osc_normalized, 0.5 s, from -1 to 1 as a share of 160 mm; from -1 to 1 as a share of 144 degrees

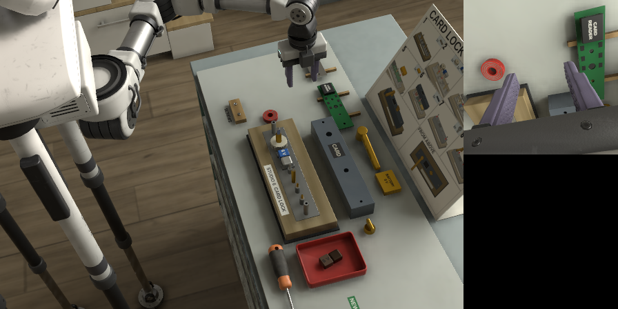R 714 144 962, -1 0 -100, 100 0 -1, 53. Base. Camera 374 -911 2013, 8 64 -77, 97 -24 -10

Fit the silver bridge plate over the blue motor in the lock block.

[0.330, 0.620, -0.112, 0.001, -0.001, 0.000, -0.03, 0.000, 0.000, 0.000]
